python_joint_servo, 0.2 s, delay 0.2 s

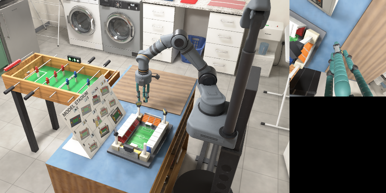R joints 63 -78 32 100 -14 56 -73, 497 -40 95, 0 1 -100, 96 -28 0, 40. Torso joints 757. Base. Camera -65 1269 1173, 31 -74 -60, -92 -39 1
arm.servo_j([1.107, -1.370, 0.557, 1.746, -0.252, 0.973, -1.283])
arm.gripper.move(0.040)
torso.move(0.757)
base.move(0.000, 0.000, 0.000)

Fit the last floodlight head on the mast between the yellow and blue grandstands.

arm.servo_j([1.002, -1.407, 0.389, 1.742, -0.320, 1.189, -0.990])
arm.gripper.move(0.030)
